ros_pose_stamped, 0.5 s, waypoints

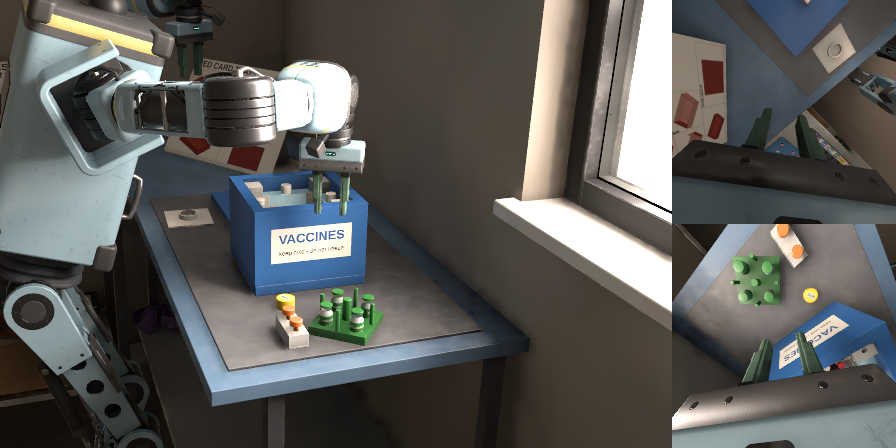R 403 -334 203, 0 0 -100, -89 46 0, 34. L 295 372 319, 0 0 -100, -85 -52 0, 34. Base. Camera -97 -1655 715, 34 87 -36, 94 -35 3
right_pose: {position: {x: 0.4031, y: -0.3336, z: 0.2027}, orientation: {x: -0.520, y: 0.854, z: 0.003, w: 0.000}}
right_gripper: {position: 0.0339}
left_pose: {position: {x: 0.2951, y: 0.3718, z: 0.3187}, orientation: {x: 0.873, y: -0.488, z: 0.002, w: 0.000}}
left_gripper: {position: 0.0344}
base: {forward: 0.0000, left: 0.0000, turn_left: 0.000}

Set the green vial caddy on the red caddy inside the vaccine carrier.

right_pose: {position: {x: 0.4051, y: -0.4198, z: 0.1295}, orientation: {x: -0.423, y: 0.906, z: 0.002, w: 0.000}}
left_pose: {position: {x: 0.2950, y: 0.3716, z: 0.3188}, orientation: {x: 0.873, y: -0.488, z: 0.001, w: 0.000}}
base: {forward: 0.0000, left: -0.0001, turn_left: 0.000}
